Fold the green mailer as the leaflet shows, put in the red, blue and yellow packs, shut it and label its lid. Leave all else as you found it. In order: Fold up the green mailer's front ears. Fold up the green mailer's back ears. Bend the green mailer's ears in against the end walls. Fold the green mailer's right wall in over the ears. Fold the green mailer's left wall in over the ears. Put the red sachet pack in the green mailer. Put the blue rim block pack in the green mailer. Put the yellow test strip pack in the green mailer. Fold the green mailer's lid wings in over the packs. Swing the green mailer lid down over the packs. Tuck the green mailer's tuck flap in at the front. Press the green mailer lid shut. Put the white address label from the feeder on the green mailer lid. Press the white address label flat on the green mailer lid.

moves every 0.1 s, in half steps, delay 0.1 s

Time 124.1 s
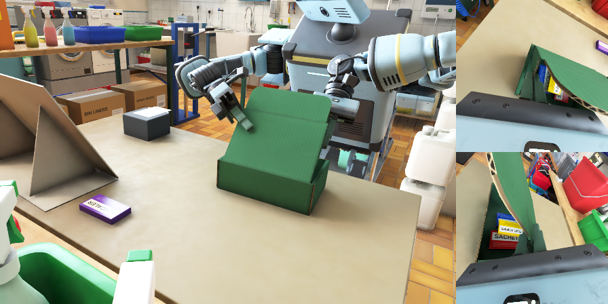C522 R515567443555543428468431435008e466553557 L559571434468571437407490536004e640507432

hold
L500500500500500500500
L507484512
L520458535e515494500
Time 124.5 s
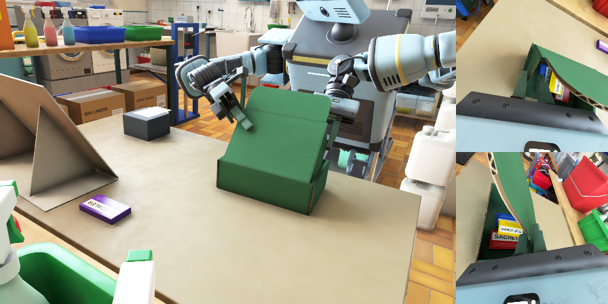C522 R515567443555543428467432435008e466553557 L559571434468572438407490536020e640507432

L541446524504506505480e561500495
L569458479511512510500
L569452457519516518500e664538496
L544428470526516526500e643544508
